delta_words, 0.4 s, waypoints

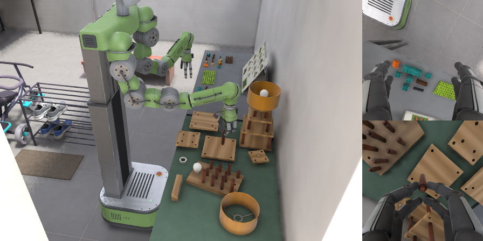R 256 1046 1334, 1 100 0, -45 1 89, 14, tips 18 -14 147, 18 15 147, -18 8 144, -18 -8 144. L 47 1053 2031, 0 100 0, -20 0 98, 126, tips 18 74 147, 18 -74 147, -18 -74 147, -18 74 147. Base. Camera 1228, 1 59 81, 100 -1 0

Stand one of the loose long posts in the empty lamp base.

R left 45 down 15 away 105 cw 1 close 13t500504499i500495499m500503501r500497501 L right 0 B499500500
